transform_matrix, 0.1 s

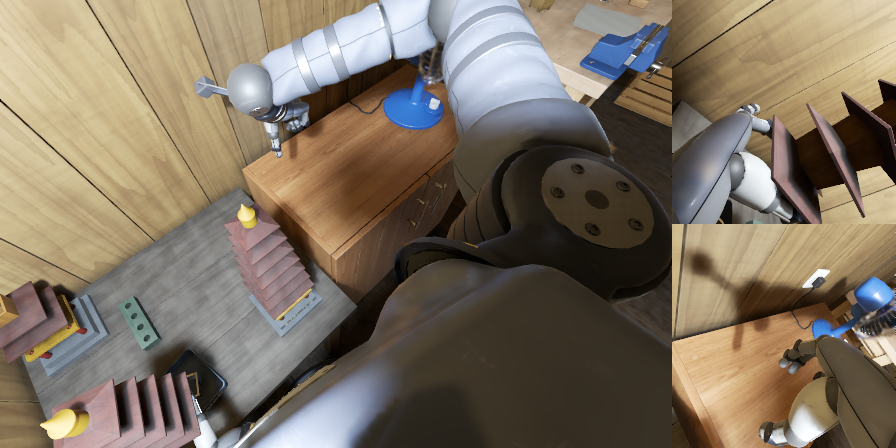R 547 -328 316, 0 0 -100, 50 -87 0, 68, tips 15 5 124, 24 88 125, 6 88 125, -10 40 66, -21 39 60. L 282 168 224, 98 13 16, 12 -99 7, 96, tips 13 6 124, 21 -78 125, 5 -153 102, -17 -145 97, -38 -123 85. Base. Head -44 59. Camera 99 -48 805, 37 -36 -86, -70 -71 0
right matrix: 0.868 0.496 0.001 0.547 0.496 -0.868 0.000 -0.328 0.001 0.000 -1.000 0.316; gripper: 0.068; thumb: 0.015 0.005 0.124; index: 0.024 0.088 0.125; middle: 0.006 0.088 0.125; ring: -0.010 0.040 0.066; little: -0.021 0.039 0.060
left matrix: -0.169 0.120 0.978 0.282 0.053 -0.990 0.131 0.168 0.984 0.074 0.161 0.224; gripper: 0.096; thumb: 0.013 0.006 0.124; index: 0.021 -0.078 0.125; middle: 0.005 -0.153 0.102; ring: -0.017 -0.145 0.097; little: -0.038 -0.123 0.085
base: 0.000 0.000 0.000
head: -0.775 1.032

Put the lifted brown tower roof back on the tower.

right matrix: 0.868 0.496 0.001 0.546 0.496 -0.868 -0.001 -0.327 0.000 0.001 -1.000 0.316
left matrix: -0.169 0.120 0.978 0.282 0.054 -0.990 0.131 0.168 0.984 0.075 0.161 0.225; thumb: 0.015 0.006 0.124; index: 0.021 -0.078 0.126
base: 0.000 0.000 -0.099
